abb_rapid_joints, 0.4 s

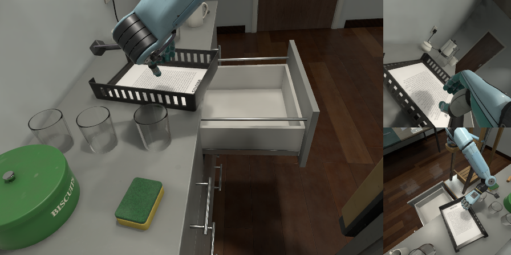R joints -52 58 35 84 79 -74 -54, 577 592 939, 35 2 -94, 93 10 35, 28, tips 15 25 124, 21 69 126, 4 68 125, -13 69 122, -27 71 109. Torso joints 655. Camera -83 382 1299, 74 15 -66, 12 -99 -10
MoveAbsJ [-52.3,58.3,35.1,84.2,79.3,-73.7,-54.2], vmax, fine, tool0;
g_MoveTo 27.7;
Set_thumb [14.5,25.4,124.1];
Set_index [21.2,68.5,125.5];
Set_middle [4.4,67.9,125.4];
Set_ring [-12.5,69.1,121.7];
Set_little [-27.3,70.9,109.1];
Set_torso [654.8];

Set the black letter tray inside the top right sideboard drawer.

MoveAbsJ [-61.7,67.4,35.4,60.4,86.6,-83.0,-63.5], vmax, fine, tool0;
Set_thumb [14.7,26.2,124.1];
Set_index [21.2,68.6,125.5];
Set_middle [4.4,68.1,125.4];
Set_ring [-12.5,68.4,121.8];
Set_little [-27.5,70.4,109.2];
